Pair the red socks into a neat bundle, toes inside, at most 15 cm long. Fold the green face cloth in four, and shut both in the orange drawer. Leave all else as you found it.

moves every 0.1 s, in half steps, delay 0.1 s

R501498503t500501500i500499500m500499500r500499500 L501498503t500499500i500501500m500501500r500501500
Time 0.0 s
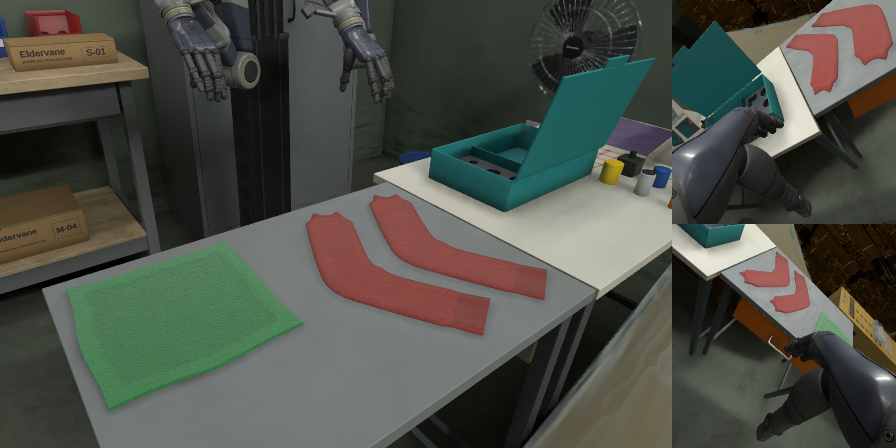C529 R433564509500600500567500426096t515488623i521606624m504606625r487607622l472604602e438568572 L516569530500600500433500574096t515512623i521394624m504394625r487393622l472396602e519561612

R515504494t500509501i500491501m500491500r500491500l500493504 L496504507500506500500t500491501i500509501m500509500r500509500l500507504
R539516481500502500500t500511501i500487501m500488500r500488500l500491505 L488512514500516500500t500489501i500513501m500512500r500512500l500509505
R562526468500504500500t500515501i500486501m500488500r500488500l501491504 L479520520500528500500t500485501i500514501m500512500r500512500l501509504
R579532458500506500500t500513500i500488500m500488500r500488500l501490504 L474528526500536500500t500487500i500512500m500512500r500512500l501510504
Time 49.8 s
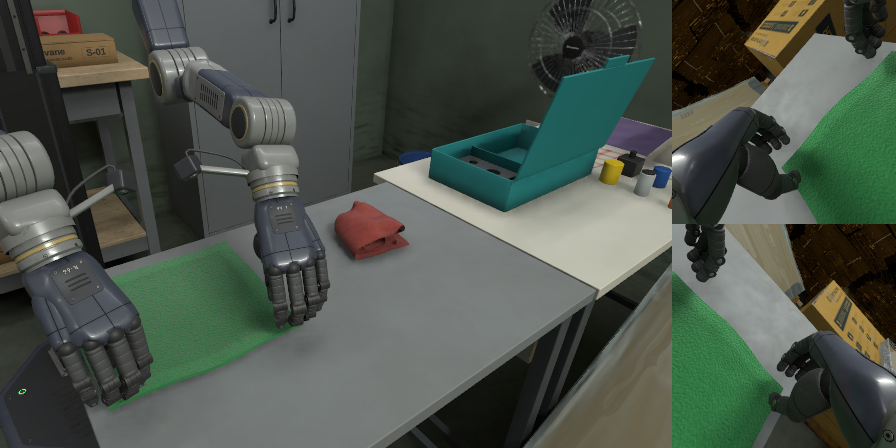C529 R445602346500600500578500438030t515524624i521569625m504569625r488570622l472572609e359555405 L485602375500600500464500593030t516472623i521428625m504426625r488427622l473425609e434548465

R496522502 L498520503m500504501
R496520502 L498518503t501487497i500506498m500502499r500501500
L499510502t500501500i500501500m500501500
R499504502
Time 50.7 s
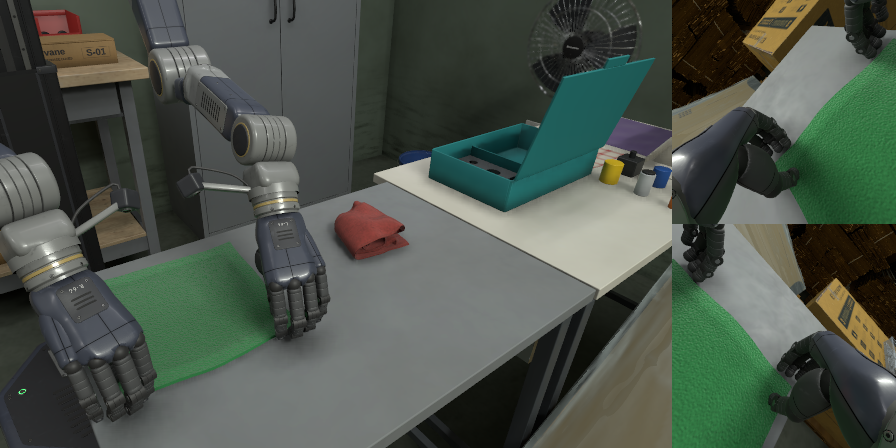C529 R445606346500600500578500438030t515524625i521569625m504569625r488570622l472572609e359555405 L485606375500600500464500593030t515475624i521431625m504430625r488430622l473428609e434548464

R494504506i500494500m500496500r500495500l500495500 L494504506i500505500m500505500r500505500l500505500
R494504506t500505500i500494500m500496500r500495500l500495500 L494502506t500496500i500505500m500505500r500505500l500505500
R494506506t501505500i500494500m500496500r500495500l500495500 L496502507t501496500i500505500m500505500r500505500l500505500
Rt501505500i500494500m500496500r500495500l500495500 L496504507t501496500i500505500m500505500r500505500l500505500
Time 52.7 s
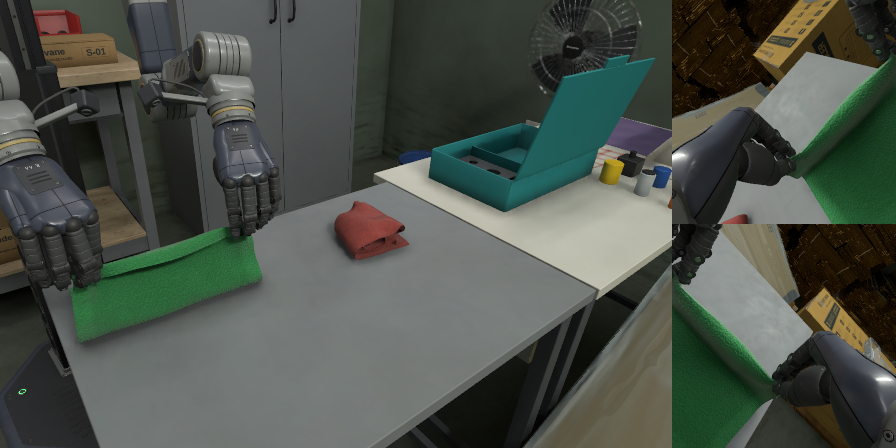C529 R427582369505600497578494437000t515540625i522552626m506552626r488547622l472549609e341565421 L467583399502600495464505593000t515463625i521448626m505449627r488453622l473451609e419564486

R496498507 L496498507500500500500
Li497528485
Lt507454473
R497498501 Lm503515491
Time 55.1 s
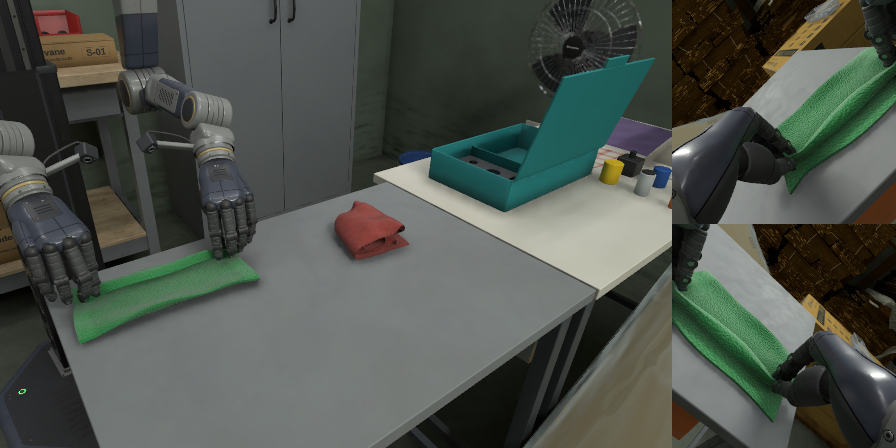C529 R417603386519597483571474435000t515540625i522552626m506552626r488547622l472549609e315567441 L458604413509597476465526590000t515462625i522447627m503449627r488453622l473451609e399567511

R496492502t501497498i499509500m499513500r499521501l498519501 L498492503t501500497i499493500m501489498r499485501l498481501
R496490502t501479500i499519500m501518500r499524500l500525500 L498490503t500516499i499487498m501483499r499477500l500479500
R499482502501500503500t501475500i499521498m501517500r501516499 L496484502502500501500t501519500i500481499m501485499r501484500
R501458503510502510500m500513500r501509499l502509499 L495470504508500502500t500518501i500484499m500486500r501491499l501492499
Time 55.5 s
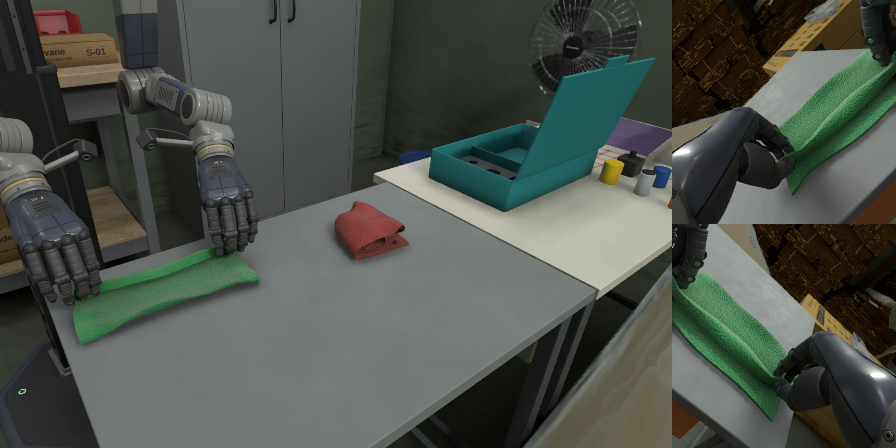C529 R416602386518597483571475434020t515531624i521565626m504565625r487569623l471570610e316567441 L457602414509597476465525590016t515468624i521438625m504436625r487435622l471432610e399568511

R502442501517496519500t500493500i500506499l501504499 L497462510513498505500t500507500i500492500m500493500r501495499l501495500
R508452493516478521500 L501464526511494504500t500501500i500499500
R514468483512462519500t500502500m500501500r500501500 L505472544506488501500r500498500
R519478479512454516500i500499500 L511486561497482498500i500501500m500501500
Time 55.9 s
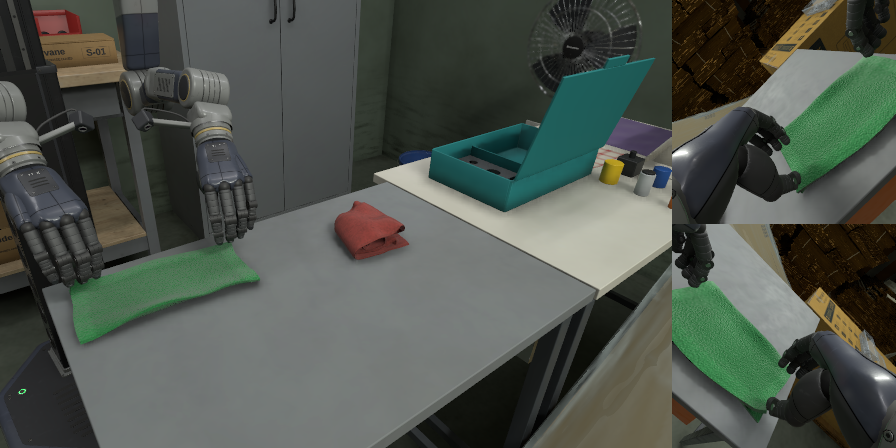C529 R417593386508599493577489438043t515518624i521575625m504575625r488574622l472576609e323568435 L457596417507598483463518591038t515480624i521427625m504427625r488428621l472426610e400568510

R518486480509452512500t500501500 L512498571490478494500
R510494490503452506500 L508506576486476492500
R505498496502452501500 L503510573487476490500
R503502499500452500500 L495516570491478488500
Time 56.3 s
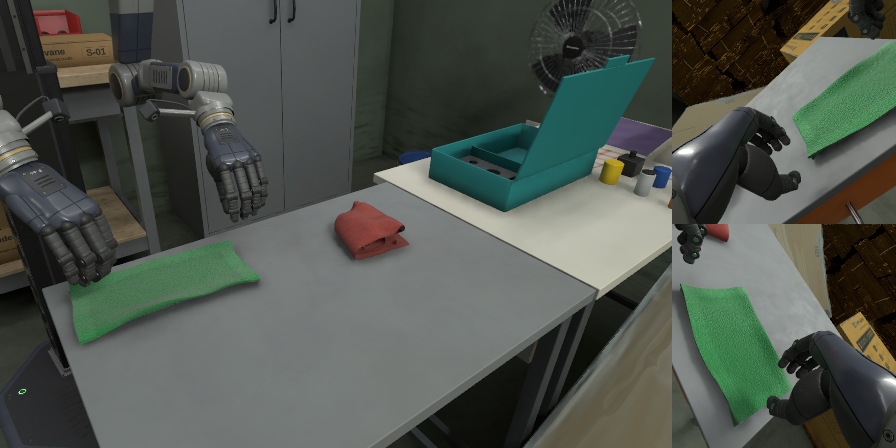C529 R420590382500600500596500472041t515519624i521575625m504575625r488575622l472577609e335567425 L460595433514597478448526581036t515479624i521427625m504428625r488427622l472425610e386563524

R504504498498450499500 L488524569494480485500
R503506499500450500500 L480530564495482484500
R502506501500452500500 L477534556495484484500
R502508501500452500500 L481538542497488489500
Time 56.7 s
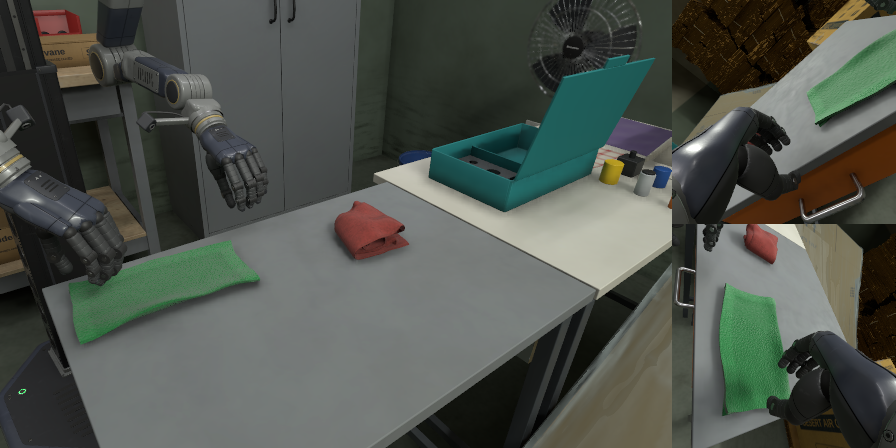C529 R421591382500600500600500505041t515519624i521575625m504575625r488575622l472577609e338566421 L458599446526594477441535573036t515479624i521427625m504428625r488427622l472425610e375557533

R502508501500452500500 L489542528498492495500
R502508501500452500500 L495548513
R502506501500456500500 L500548504
R502504501501466498500 L499540502
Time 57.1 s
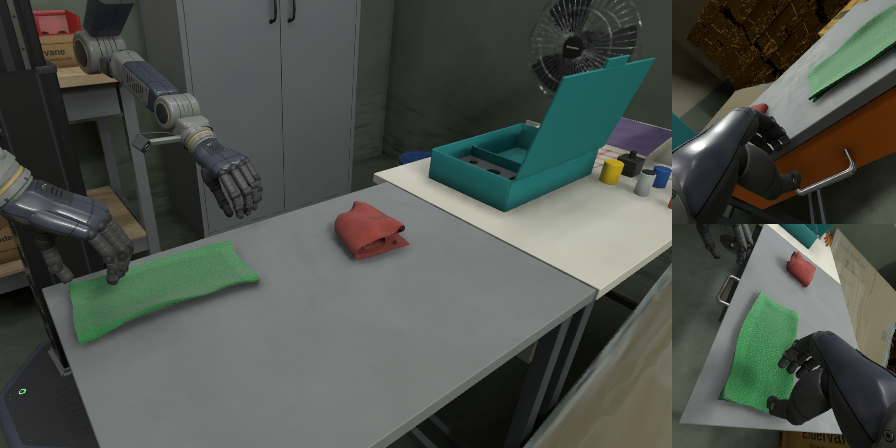C529 R422593382500600500592500540041t515519624i521574625m504575625r488575622l472577609e343564414 L455609452533592477438539568036t515479624i521427625m504428625r488427622l472425610e369553534

R499502502501476498500 L499530502
R498500503500488500500 L499516502
R499500502
R499500502
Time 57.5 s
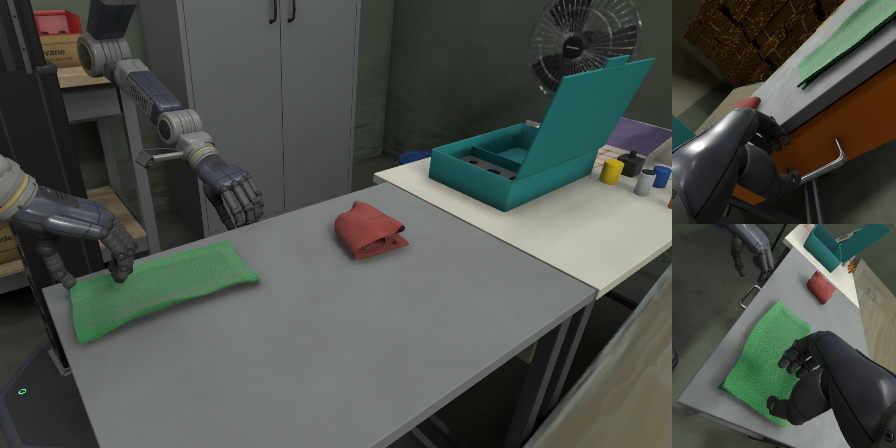C529 R422594382500600500582500557041t515519624i521574625m504575625r488575622l472577609e346562410 L455616452533592477438539568036t515479624i521427625m504428625r488427622l472425610e371554534

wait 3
R499500502
hold
hold
R497514501 L502520497t500499500i500501500m500501500r500502500
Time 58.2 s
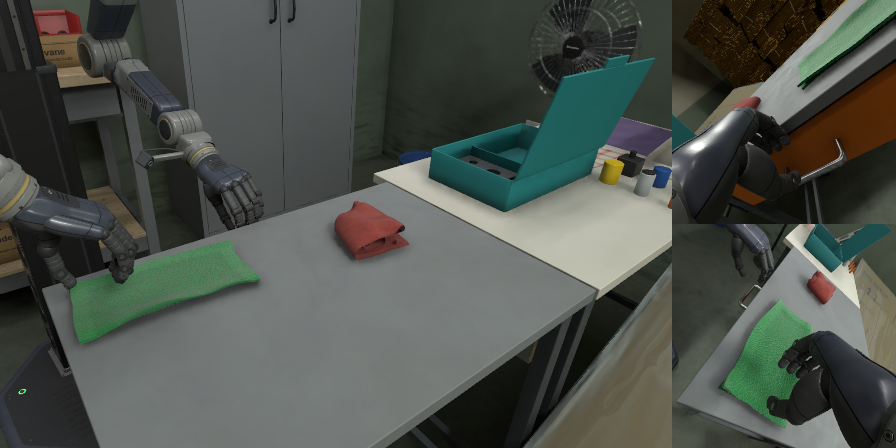C529 R422594382500600500583500556041t515519624i521574625m504575625r488575622l472577609e346562410 L455616452533592478438539568036t515479624i521427625m504428625r488427622l472425610e371554534

R498528499501500498500 L506544494t500495500i500505500m500504500r500505500l500504500
R497534498502500497500 L508552493m500504500
R497532498502500497500 L507548495t500496500i500504500
R497528501 L506544494t500491498i500504499m500501500l500502500
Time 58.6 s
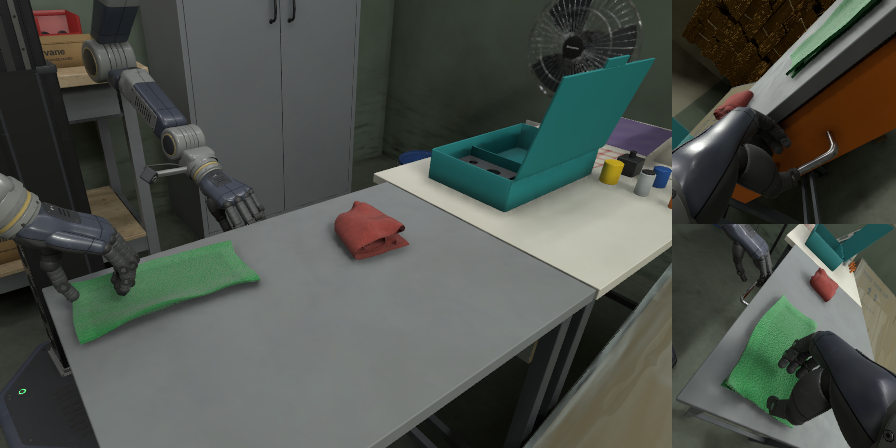C529 R422600382501600501583498556041t515519624i521574625m504575625r488575622l472577609e345562411 L457624451533592477438539568027t515475624i521432625m504433625r488432622l472429610e374556532

R500522500 L506540494t501480495i500510498m500503499
R500522500 L505538496t502476492i500512496m500505498
R499520502 L500534500t500507502i500497501m500498501
R496512502 L501520498t500515504i500492502
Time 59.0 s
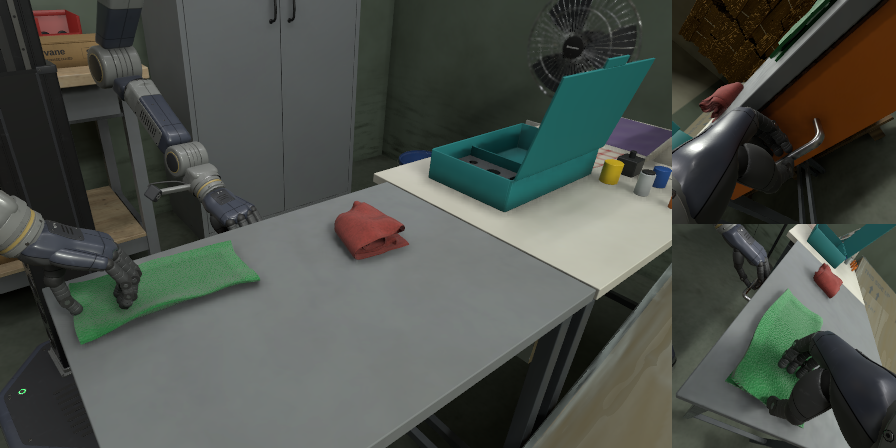C529 R422605381502600502582497556040t515519624i521574625m504575625r488575622l472577609e344563412 L457632451533592477438539568006t515460620i521440623m504438623r488432622l472430610e377559530

L504516498t500518505i500492502
Rm500499501 Lt500507502i500497501
Rt500503500i500499500r500496500l500495500 Lt500501500
Rt500511499i500495500m500498500 L496496502t500497499i500501500
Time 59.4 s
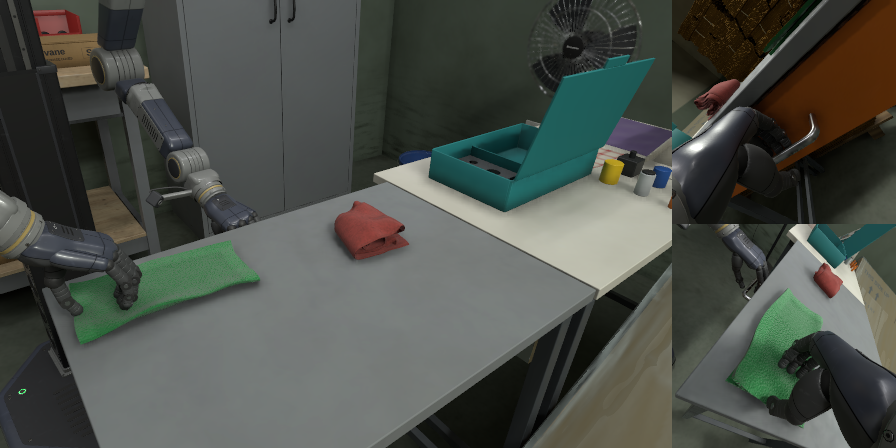C529 R422605381502600501582497556040t516519624i521574625m504574625r488575622l472577609e344563412 L458635450533592477438539568029t515477625i521432626m504433625r488432622l472430610e379560528

R498510503t501525494i500488498m500494498r500496500 L489498515
R502508505t504538486i499480495m500489497r500497500l500498500 L480500528
R502508505t504535484i499479494m500488497r500496500l500496500 L472500537
R502506505t503523488i499483494m500490498r500495500l500495500 L463502548
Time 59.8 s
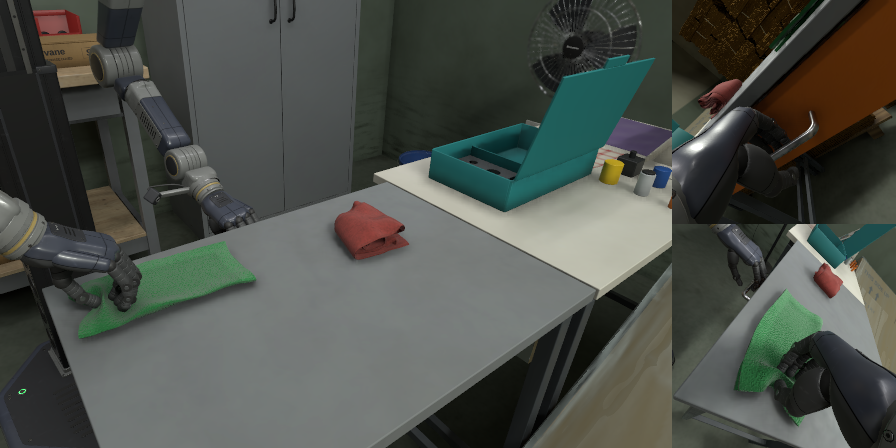C529 R423606382502600502582497557007t517544618i521564623m504567623r488569622l472572609e344563412 L456634453533591477439540568031t515474624i521429626m504427627r487426623l472430610e378559531

R499504506t503521489i499482494m500491498r500495500l500494500 L459502557i500507498m500509497r500509498
R501504507t503521489i500481494m500492498r500496500l500495500 L455504559i500510498m500512496r500511498
R501506507t503522488i500480494m501492498r500496500 L456506558i499511497m500513495r500512497
R502506508t504523487i500479493m501491498r500496500l500497500 L455512559i499513498m500515495r501511497
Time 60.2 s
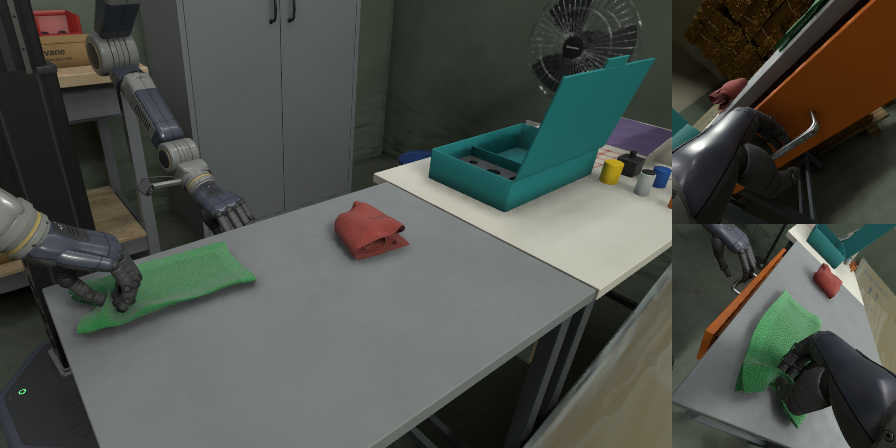C529 R424605382503600501583497556003t517545619i521563624m504562623r488563622l472564609e345562412 L448632462535591476439541568035t515474624i522424626m504423627r487433621l472430610e373552539

R502506508t503524487l500497500 L456518562i499516497m500518494r500503499
R502506508t503525486i499479492m500491497r500497500l500497500 L461516556i500513498m500508498r500497501
R503508506t503526486i499478492m500491497l501497500 L470500541500500500500i500499501m500497502r500495502
R504508505r500498500 L470498541i500495502m500494503
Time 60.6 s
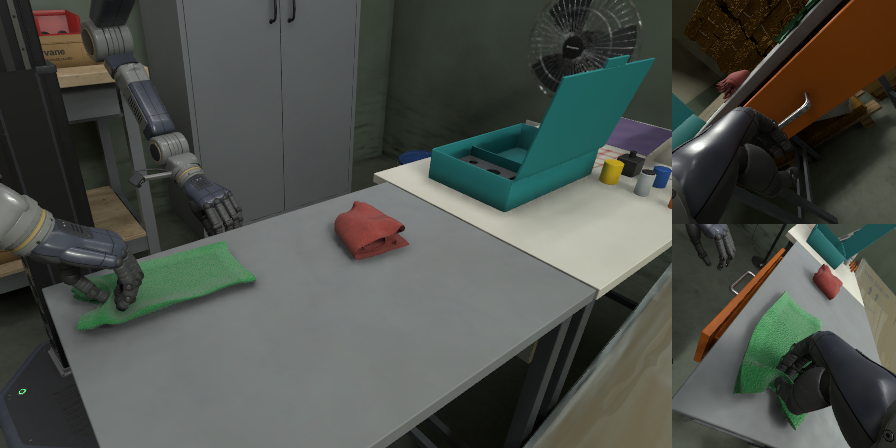C529 R424605383503600501583497556002t517544620i522562625m504560624r488559622l472561609e345562412 L440635474533592477438539568021t515474624i521438624m504438623r487434621l472430610e369546545

R503508506t503527485m500491497r500498500l500498500 L469498542i500495501
R503504506t503528484i496478491m500490496r500498500l500498500 L468500544i500497500
R507486508498500503500r500498500 L466502543m500499500
R510464510t504528484m501490496 L467500541
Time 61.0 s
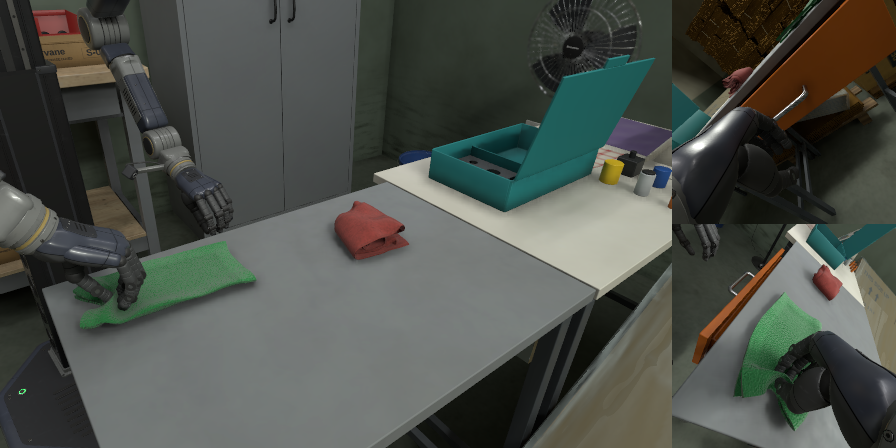C529 R425604384502600501583498556001t514545620i519562625m503560624r488557622l472558609e346562412 L433635483533592477439539568025t515474624i521433625m504433625r488432622l472430610e366540550

R519444515497500505500t506529484i501476491m501489496r500498500l500499500 L469500542
R524438518496500507500i502476490 L469500542
R526444519493500508500t505529483i500475490m501488495r500498500l500498500 L473500535
R522456517494500506500t505530482m501487495r500497500l500497500 L480500528
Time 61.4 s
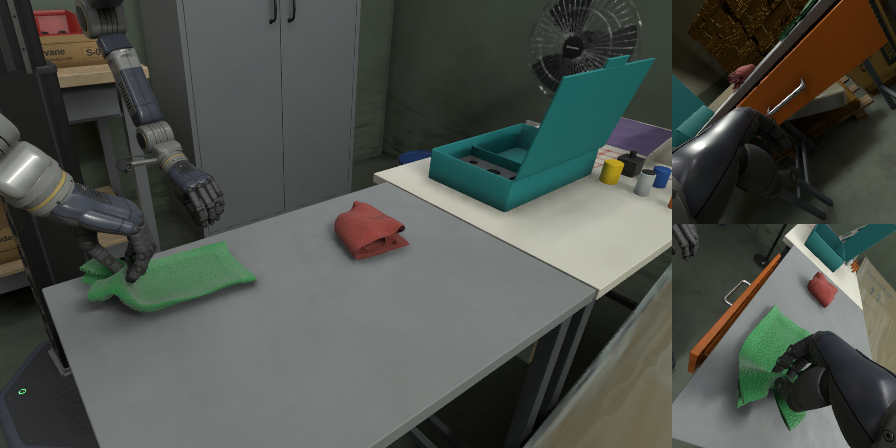C529 R430592387497600498583504556000t515545621i524559625m504560625r488555622l472557609e350560409 L426635491533592477438539568026t515474624i521433625m504433625r488432622l472430610e364535553

R514474512498500503500 L489500515
Rt507530482i501476490
Rt507531482
Ri501476489
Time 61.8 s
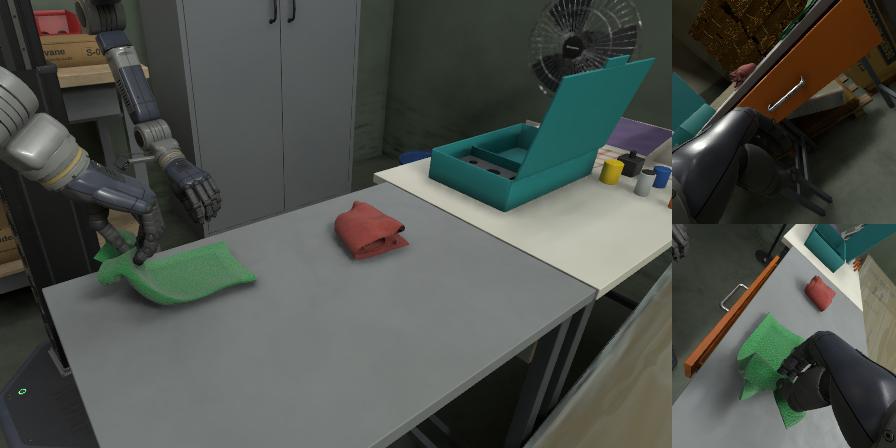C529 R432589389495600497583506556000t513545621i518559626m503559625r488553622l472555609e352559409 L425635493533592477438539569026t515474624i521433625m504433625r488432622l472430610e364534554

Rt507532481i501475489m502487494l500499500
Rr500499500
Rm501486494
hold
Rr500499499
Rt505532480i498474488m501486493l500499500
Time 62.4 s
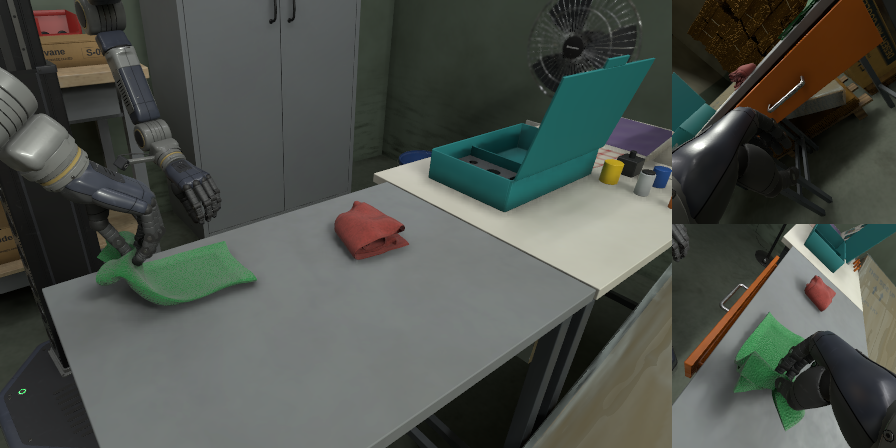C529 R432589389496600497583505556000t515545621i521559626m504559626r488552621l472553609e352559409 L425635493533592477438539569026t515474624i521433625m504433625r488432622l472430610e364534554

hold
Rr500499500 L502498497
L518490476
L538480450502500501500
L551472430503500502500
L557470420502500504500
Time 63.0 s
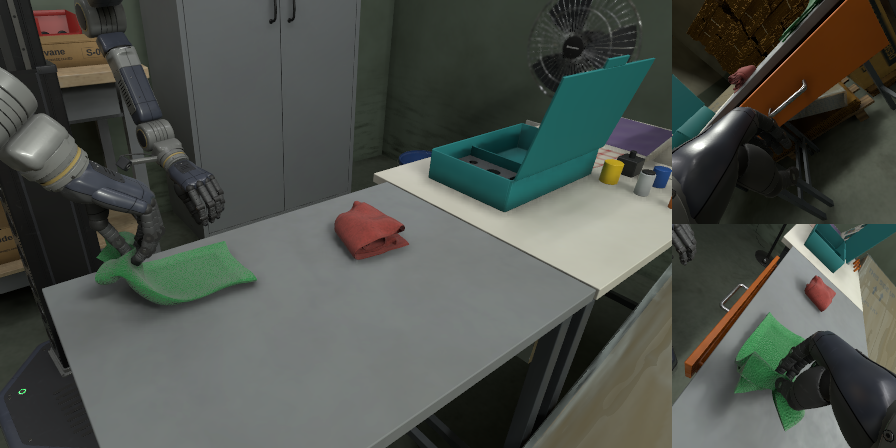C529 R432589389496600497583505556000t515545621i521559626m504559626r488551622l472553609e352559409 L431632486532592478438538569026t515474624i521433625m504433625r488432622l472430610e364538551

L560472419502500504500
L558476422
L554482425503500502500
L551490430503500502500
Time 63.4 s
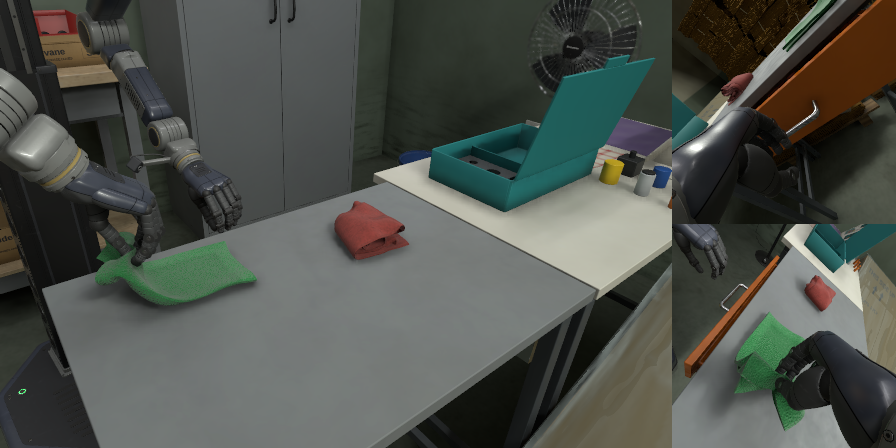C529 R432589389496600497583505556000t515545621i521559626m504559626r488551622l472553609e352559409 L443627470530593480437535569026t515474624i521433625m504433625r488432622l472430610e367545545

L542502441503500502500
L531518458
L516532477
R499498502 L505542491
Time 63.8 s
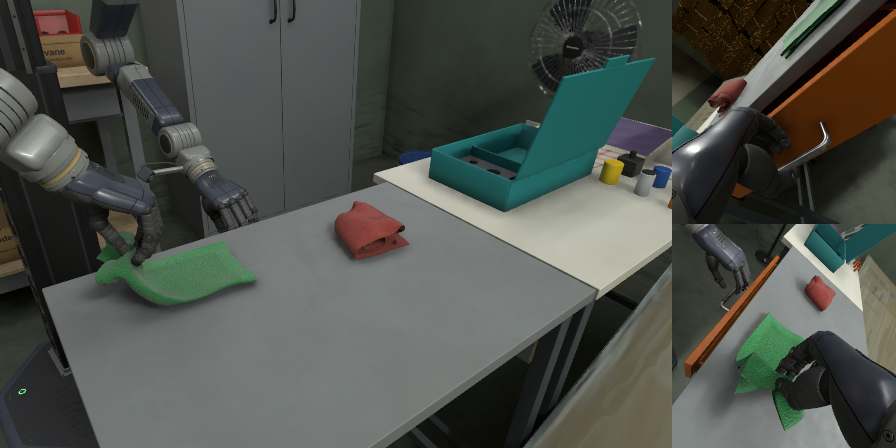C529 R432589389496600497583505556000t515545621i521559626m504559626r488551622l472553609e352559409 L452629458529594483437532570024t515474624i521433625m504436625r488432622l472430610e373555534

L504546493m500496501
L506542494m500495501
L504526493m501494501
hold
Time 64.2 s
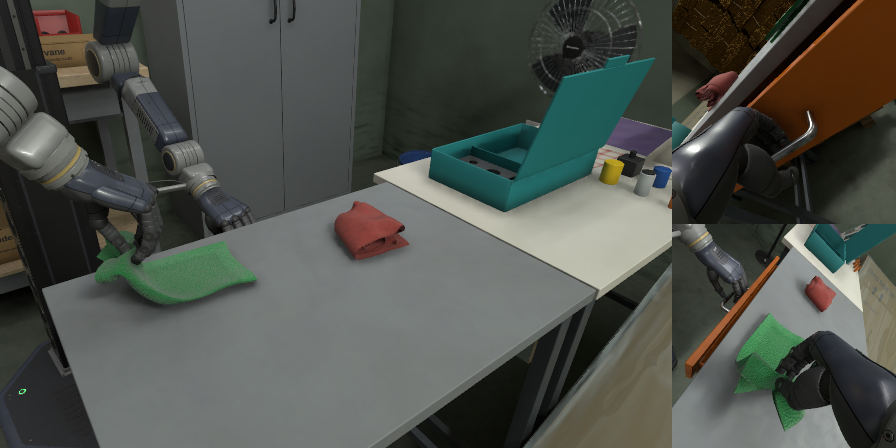C529 R432589389496600497582505556000t515545621i521559626m504559626r488551622l472553609e352559409 L453637457530594482437534570024t515474624i521433625m504436625r488432622l472430610e376557532

Lm501493501
L504500493m501492501
Lt500496500i500505500m500502501r500506500l500506500
L503500495m500503501l500501500
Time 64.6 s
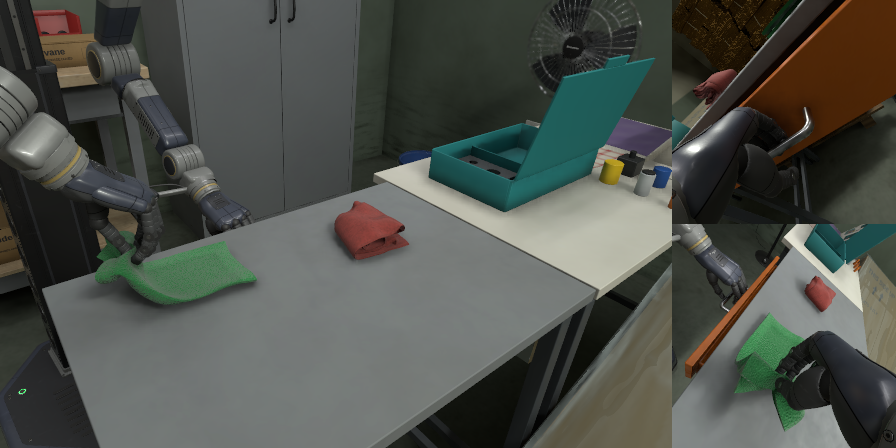C529 R432589389496600497583505556000t515545621i521559626m504559626r488551622l472553609e352559409 L453638457530594481437534569023t515473624i521434625m504436625r488433622l472431610e376557532

L500500496t500496500i500505500m500504500r500506500
L497502501t500496500i500505500m500505500r500506500
L495500504i500505500m500505500r500506500
L494500506t500497500i500505500m500504500r500506500
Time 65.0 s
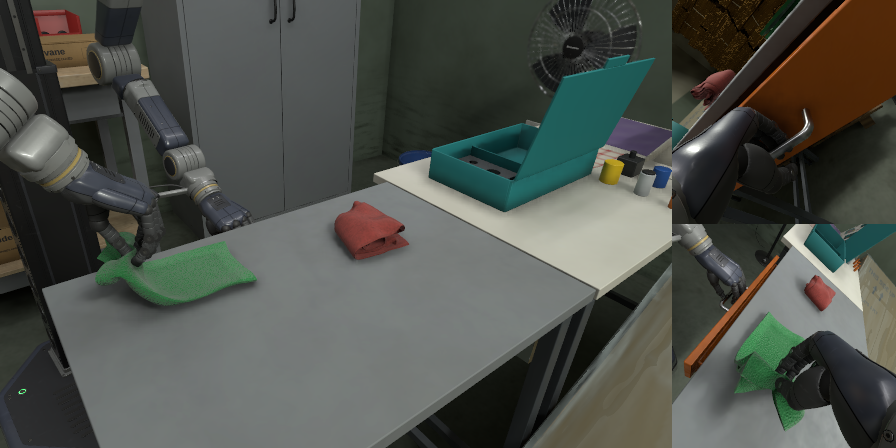C529 R432589388496600497583505556000t515545621i521559626m504559626r488551622l472553609e352559409 L453638457529594482437533570011t515468624i521440625m504443625r488442622l472431610e376558532

L492498509t500497500i500505500m500505500r500506499
L486498520t500496500i500505500m500505500r500506499
L478500531i500501500r500502499
L469500542t500496501m500501500
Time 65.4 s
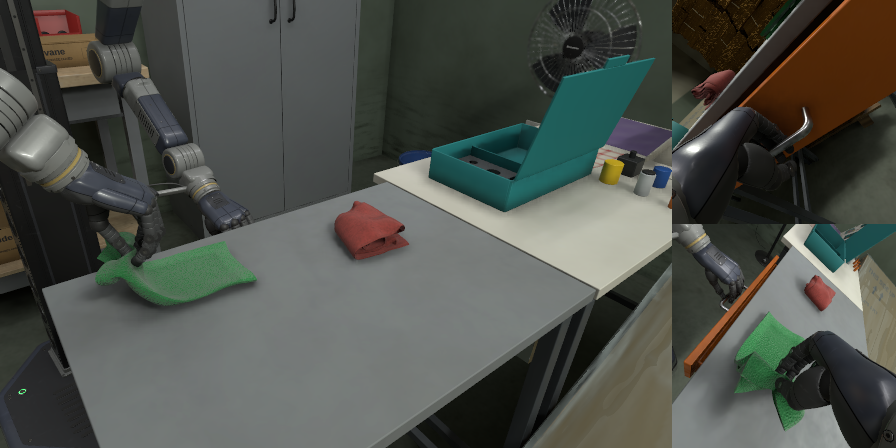C529 R433589388495600497583505556000t515545621i521559626m504559626r488551622l472553609e352559409 L451638458529594482438533571005t515464624i521440627m504447626r487442624l472429610e376556534

L461500552t500496500
L458500559t500495500l500501499
L455500564t500498499i500507498m500503498l501500499
L451502566t501489496i499513496m501506497r501507497l501501499
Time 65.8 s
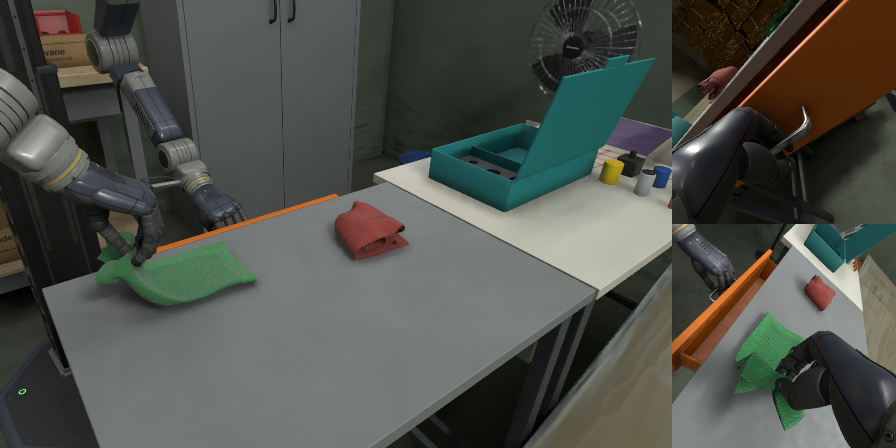C529 R432589389495600497583505556000t515545621i521559626m504559626r488551622l472553609e352559409 L445638467529594482438533571002t516459624i521439627m504446626r487440624l472427609e372551541

L450502568t503476488i499520492m501510495r501509497l500502500
L450500568t505466479i498527488m501514493r501510496
L450500568t504471481i498526488l500503500
L450500568t503482489i498521491m501509495
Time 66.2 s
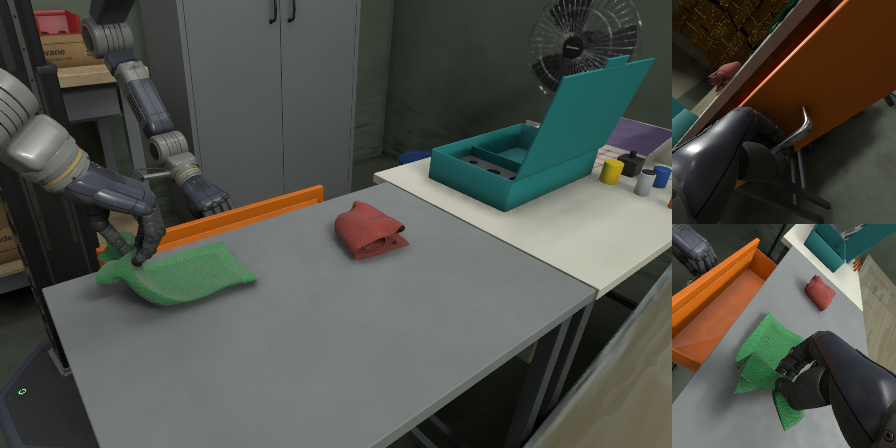C529 R432589389495600497583505556000t515545621i521559626m504559626r488551622l472553609e352559409 L437638477529594482437533571000t516447619i522442626m503449625r487442623l472429609e369546546

L451500566t505477485i498524489m502510495l501503500
L455500564t505476484i500525488
L461500556i502527488
L471500539i500526488l500502500
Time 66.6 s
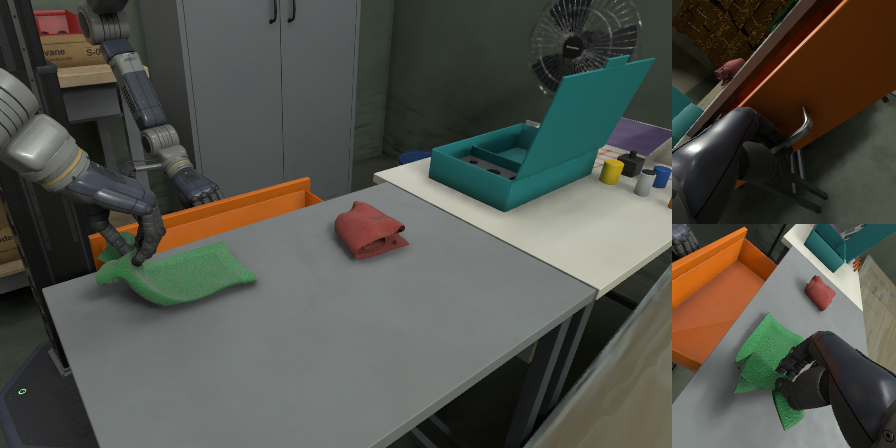C529 R432589389495600497583505556000t515545621i521559626m504559626r488551622l472553609e352559409 L429638489529594482438533571000t516447619i520442626m506449625r487443623l473430609e366538552

Lm499511494
hold
Ll500503500
R502494505 Lt504483490i499518493m502507497r501505498l500502500
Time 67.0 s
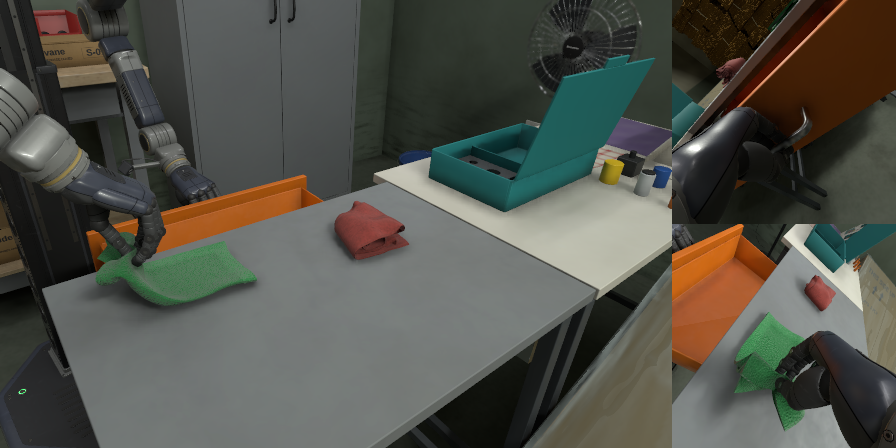C529 R432589388495600497583505556000t515545621i521559626m504559626r488551622l472553609e352559409 L428638489529594482438533571000t515446619i521443626m502450624r487443622l472430609e365538552

R521482516495498504500 Lt502495497i500505498m502502499r500501500l501500500
R544478532491496511500 L491492516t501501500i500499500m501499500r500499500l500499500
R564494545489496515500 L491474516t500502500i500498500m500498500r500498500l500497500
R572516552489498515500 L492452514t500504500i500498499m500498499r500498499l500497500
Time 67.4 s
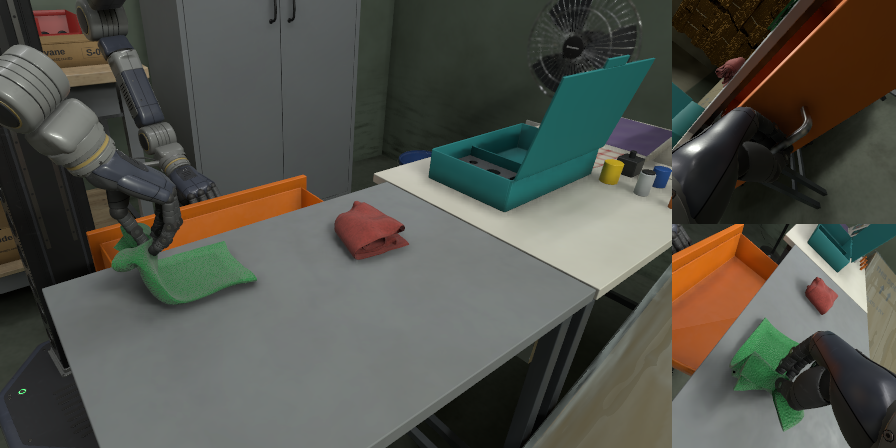C529 R441587394489599492581514558000t515545621i521559626m504559626r488551622l472553609e360555407 L427637490528594483437532571000t515449620i521438627m503444626r486436624l472428609e365536553

R562530549490500513500 L497432514500498500500t500504500i500498499m500498498r501499499l500496500
R546534540492500509500 L503414511503498502500t500516502i500491499m501492497r501498496l501491500
R533538530494500506500 L510404503508498507500t500520502i500490499m501489497r501493498l500490500
R528542520496500502500 L523408488511498509500t500519503i500494499m501490499r500494499l500495500
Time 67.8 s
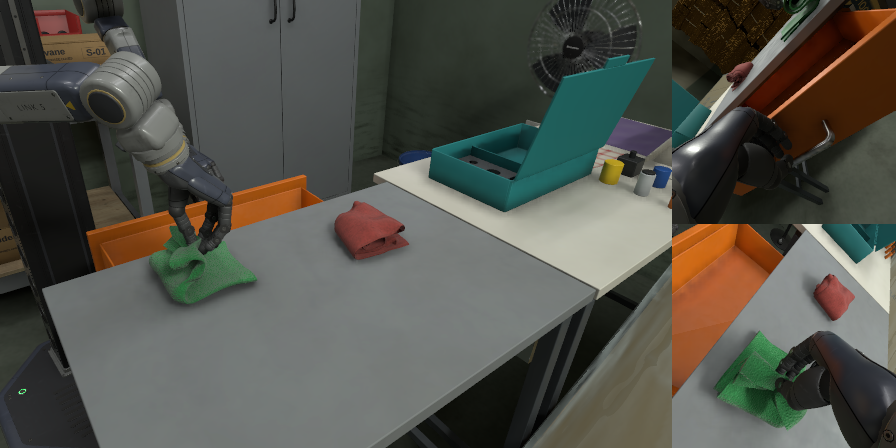C529 R452594403480597486579524557000t515545621i521559626m504559626r488551622l472553609e370549409 L428621492525596486436527572020t515466622i521430625m503433625r487432621l472419610e361525558

R524542514497500501500 L531424478513498510500t500510502i500500499m500497500l500501500
R517536510499500502500 L527446476511500509500i500502500m500501500l500505500
R508520507 L514470487506500506500l500506500
L502490497t500501500l500506500
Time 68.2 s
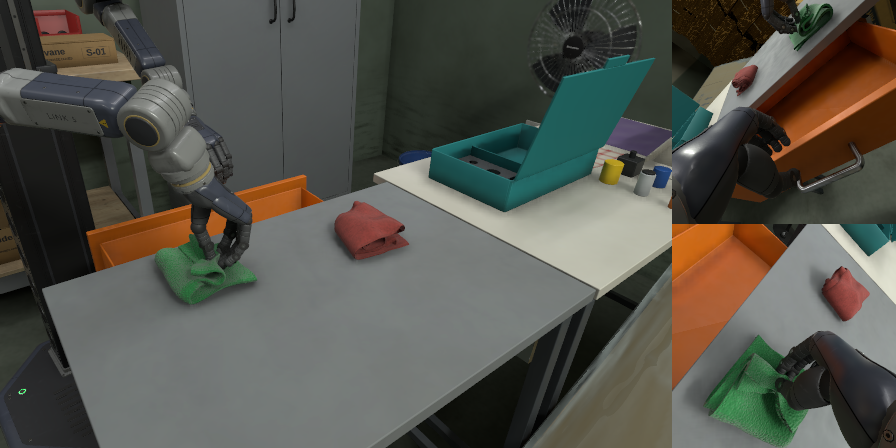C529 R456602405478597485578526557000t515545621i521559626m504559626r488551622l472553609e373547410 L434609488519598493434518573032t515476624i521429625m504429625r487429622l472421610e361523559

Ll500505500
hold
hold
hold
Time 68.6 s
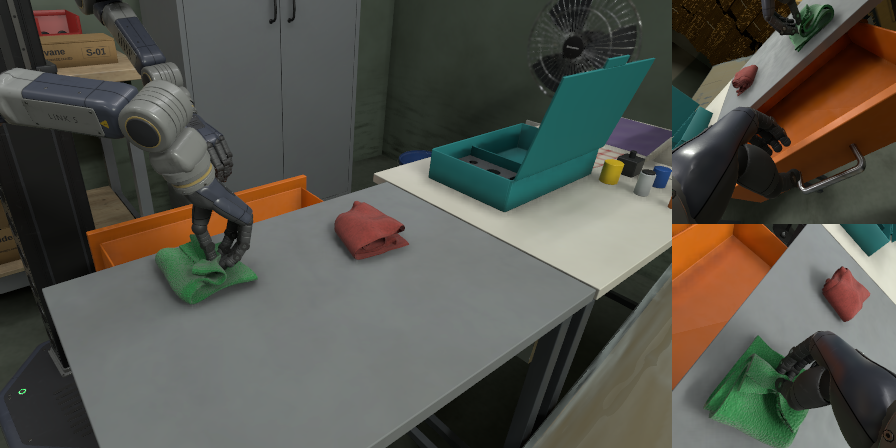C529 R456602405479597485578526557000t515545621i521559626m504559626r488551622l472553609e373547410 L433609488518598493434517573032t515477624i521429625m504429625r487429622l472426610e361524559

hold
L498500499
hold
hold
hold
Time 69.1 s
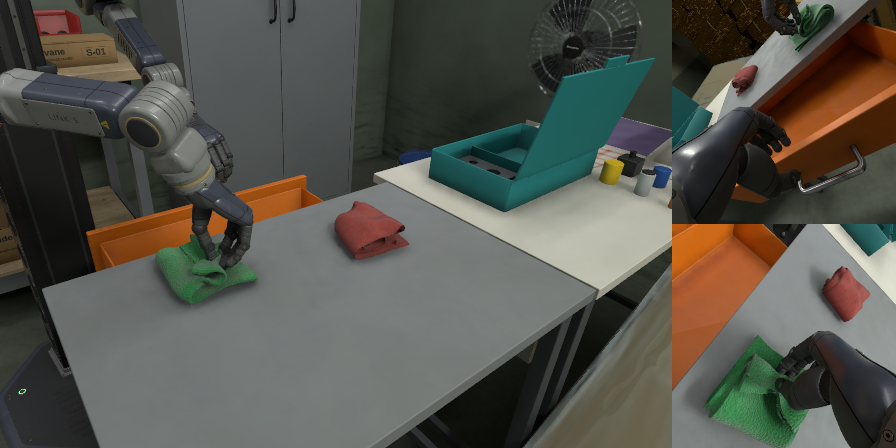C529 R456602405479597485578526557000t515545621i521559626m504559626r488551622l472553609e373547410 L434609488518598493434517573032t515477624i521429625m504429625r487429622l472427610e361524559

L502498497t500502500i500499500m500498500r500498500l500499500
R499498502t504525486i499480492m501491496r499504501l499504502 L519490483499498502500t500510500i500490500m500490500r500490500l500491500
R501498503t501498500i500501499m500508500r499518502l498518503 L539480464498494503500t500518500i500482500m500482500r500485500l501485500
R502498504t500469503i500523500m500522500r500528501l499527502 L557470445498492503500t500524500i500476500m500476500r501482501l501482497
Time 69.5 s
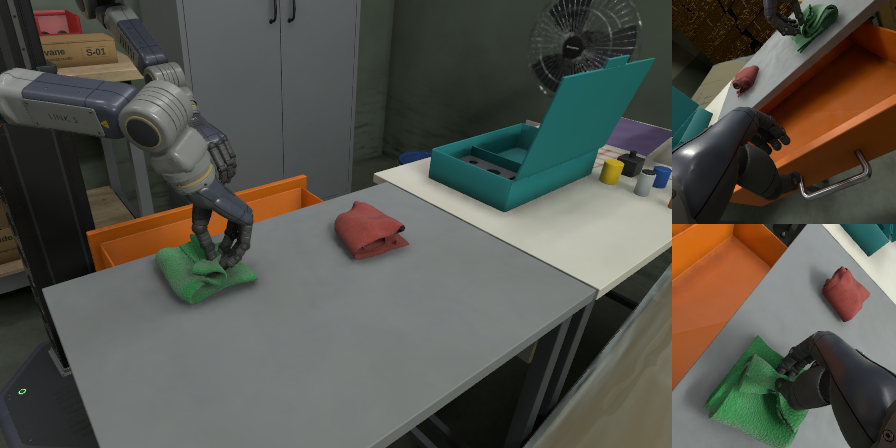C529 R457601406479597485578526557000t515545621i522560626m504560626r487557623l471559611e374547410 L438607484517598493432517572051t515486624i521420625m504420625r487420622l472417610e363529558

R502498504t500459503i499524500m500527500r500529500l502526499 L567466435498490503500t500526499i500475499m500474500r500478500l501483495
R502498501t500457500i499527498m500522499r501518499l502518498 L571464432497490505500i500482499r500479499l500488495
R502496504t501469497i500513499m500512499r500512498l502511497 L571462432497490505500r500486499
R510488510502500497500t500491498r500507499l501507498 L572462433497490505500t500503499l499493496
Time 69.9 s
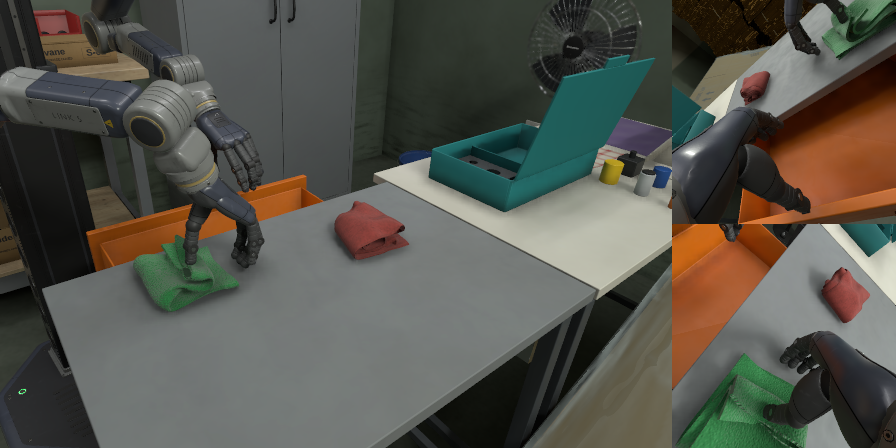C529 R458601406479597485578526557075t515499623i521589625m504588625r487586622l472587610e374546410 L453600469514599492427516566096t515511623i521394624m504395625r487395622l473400605e372548545

R519480515504500493500t500504501l500505499 L573464436497490505500l499495497
R519470515506500490500t499508502i500499500l500502500 L579468441502498505500
R514466512509500489500l500501500 L585470447504508505500l499497498
R499464502511500485500t500503500 L588472454504516505500
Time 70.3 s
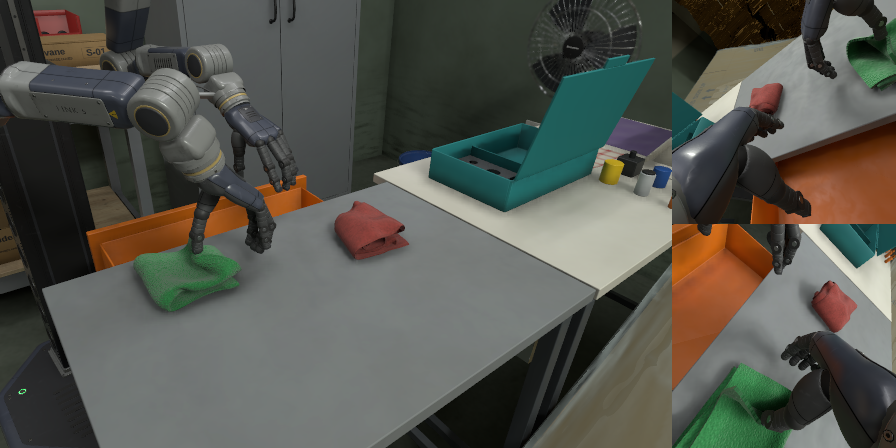C529 R462597409485598488580519557073t515502624i521590625m504590625r487590622l472591609e375546411 L469594458510599493424512564096t515512623i521396625m504394625r488393622l473398604e384561531

R483464490512500484500 L591472457506520506500
R466476479511500485500 L593472458506522506500
R458490472509500489500 L593470458506522506500
R458500472508500491500 L595472457506522506500
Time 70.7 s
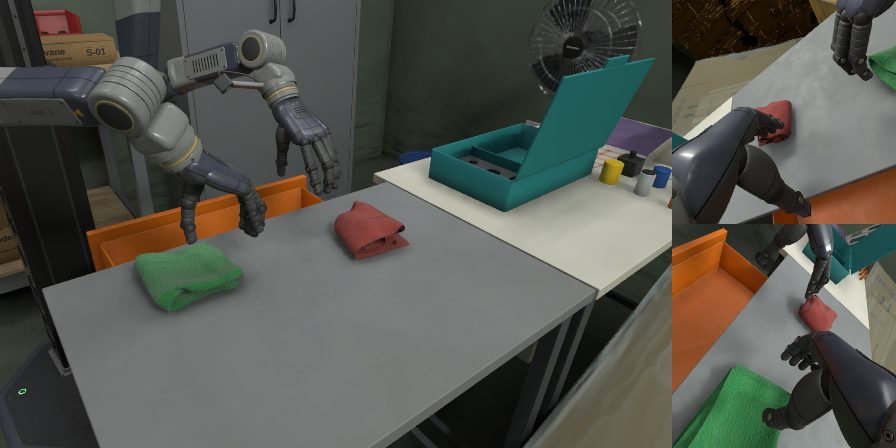C529 R458591407495600496581506558070t515505624i521589625m504590625r487590622l473591609e369550410 L489588449504600496435506575096t515512623i521396625m504394625r488393622l473399604e403568502

R463500477505500491500 L594476456507520504500e609462413
R477500487 L590486450506514501500
R490500497 L583496446503508499500
L565504447
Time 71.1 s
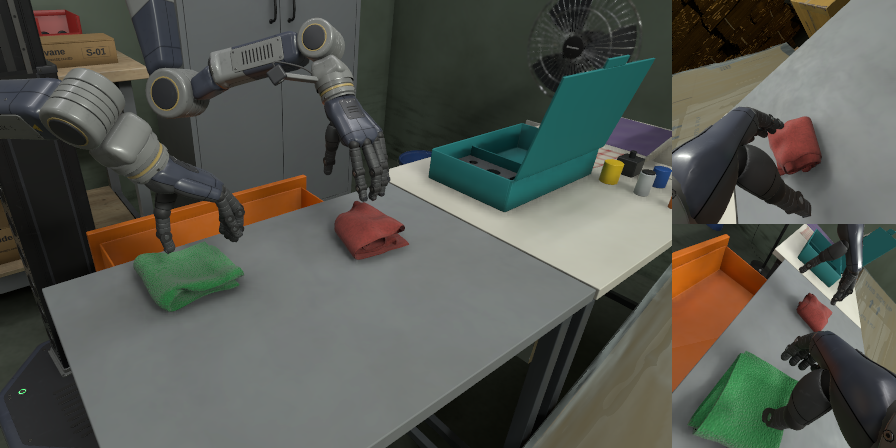C529 R452591402500600499581500558070t515505624i521589625m504590625r487590622l473591609e362555410 L512585437499600500445499584096t515512623i521396625m504394625r488393622l473399604e430558480

L544508458
L522504478
L505500491
hold
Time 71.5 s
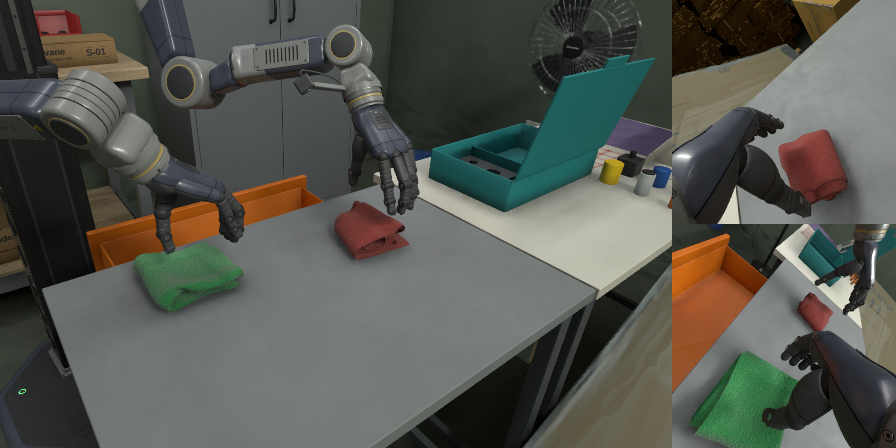C529 R452591402500600499581500558070t515505624i521589625m504590625r487590622l473591609e362555410 L518586432500600500446500584096t515512623i521396625m504394625r488393622l473399604e435554477

hold
L497498501
hold
L496498502
L496496502
hold
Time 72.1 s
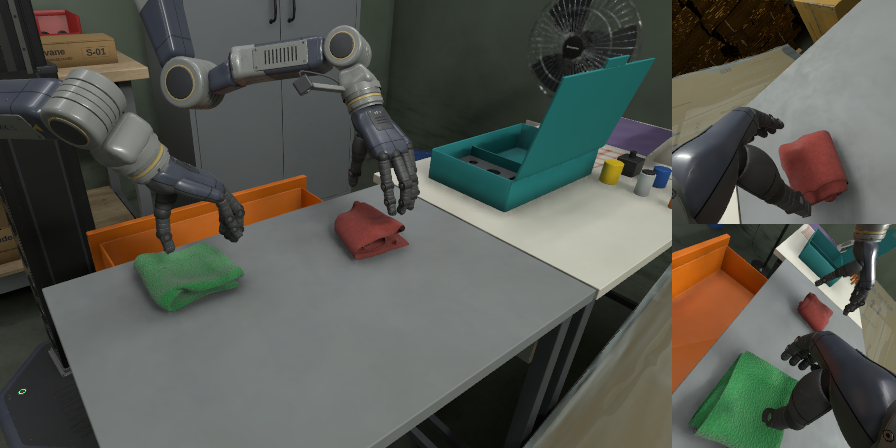C529 R452591402500600499581500558070t515505624i521589625m504590625r487590622l473591609e362555410 L518586432500600500445500584096t515512623i521396625m504394625r488393622l473399604e435554477

hold
hold
hold
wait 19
R485514498 L491524500498504499500
